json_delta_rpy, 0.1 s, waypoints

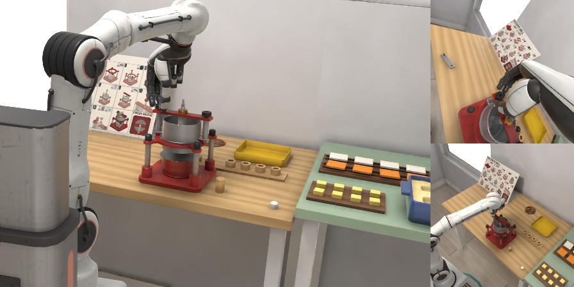R 572 -69 219, 0 -1 -100, 83 55 0, 34, tips 21 39 176, 34 94 178, 9 95 178, -14 57 94, -30 56 84. Base. Camera -944 -441 596, 95 13 -30, 16 -98 8

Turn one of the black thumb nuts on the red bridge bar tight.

{"arm": {"position": {"x": 0.5, "y": -0.1, "z": -0.2}, "rotation": {"roll": 0.3, "pitch": 0.2, "yaw": -0.6}, "thumb": {"thumb_x": -0.4, "thumb_y": -0.1, "thumb_z": 0.0}, "index": {"index_x": 0.2, "index_y": 0.4, "index_z": 0.0}, "middle": {"middle_x": 0.0, "middle_y": -0.1, "middle_z": 0.0}, "ring": {"ring_x": -0.1, "ring_y": 1.0, "ring_z": -1.4}, "little": {"little_x": -0.2, "little_y": 0.3, "little_z": -0.7}}, "base": {"forward": 0.4, "left": 0.8, "turn_left": 0.0}}
